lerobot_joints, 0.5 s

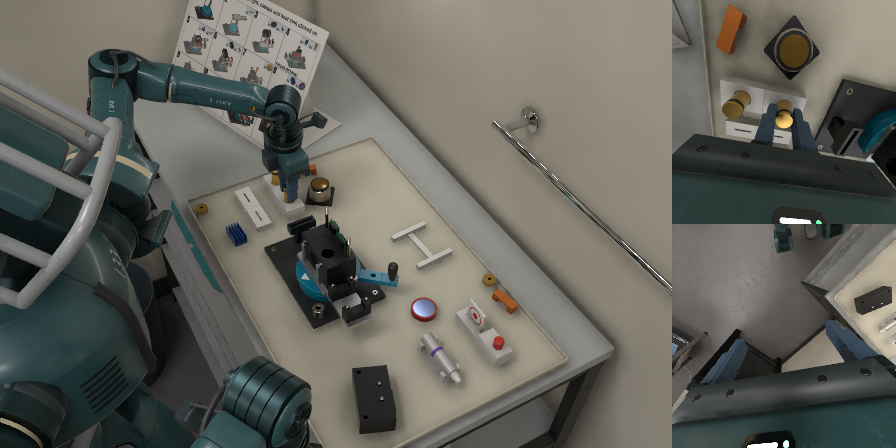R joints 131 48 -102 111 -58 97 -117, 371 -189 1168, 0 0 -100, 0 100 0, 110. L joints 92 113 -103 110 -94 79 33, 244 550 911, 1 -1 -100, 57 -82 1, 21. Torso joints 408. Base. Camera 469 -504 1935, -8 69 -72, 99 12 0
{"right_j1.pos": 131.1, "right_j2.pos": 47.6, "right_j3.pos": -102.5, "right_j4.pos": 111.5, "right_j5.pos": -57.9, "right_j6.pos": 97.3, "right_j7.pos": -117.1, "right_grip.pos": 100, "left_j1.pos": 91.9, "left_j2.pos": 112.8, "left_j3.pos": -103.2, "left_j4.pos": 110.4, "left_j5.pos": -94.4, "left_j6.pos": 79.2, "left_j7.pos": 33.0, "left_grip.pos": 19, "t1.pos": 408.0, "forward.pos": 0.0, "left.pos": 0.0, "turn_left.pos": 0.0}

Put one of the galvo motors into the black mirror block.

{"right_j1.pos": 131.1, "right_j2.pos": 47.7, "right_j3.pos": -102.5, "right_j4.pos": 111.5, "right_j5.pos": -57.9, "right_j6.pos": 97.3, "right_j7.pos": -117.1, "right_grip.pos": 100, "left_j1.pos": 92.0, "left_j2.pos": 113.2, "left_j3.pos": -101.1, "left_j4.pos": 110.9, "left_j5.pos": -93.7, "left_j6.pos": 81.2, "left_j7.pos": 32.9, "left_grip.pos": 0, "t1.pos": 408.0, "forward.pos": -0.1, "left.pos": -0.1, "turn_left.pos": 0.0}
